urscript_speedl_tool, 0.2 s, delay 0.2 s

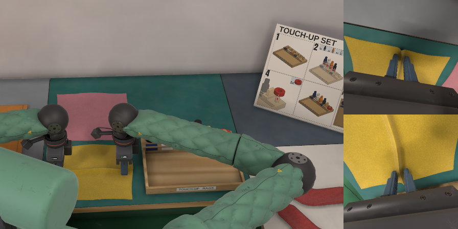R -88 1293 1243, 0 100 0, -6 0 100, 17. L -288 1293 1227, 0 100 0, -7 0 100, 15. Base. Camera 2127, 3 65 76, 100 -5 0

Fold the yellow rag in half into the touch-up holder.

speedl(in_tool([-0.001, 0.002, 0.000, 0.00, 0.00, 0.00]), a=5) # right
rq_move(233) # right
speedl(in_tool([0.003, -0.002, 0.003, 0.02, -0.01, 0.00]), a=5) # left
rq_move(235) # left
set_base([0.000, 0.000, 0.00])
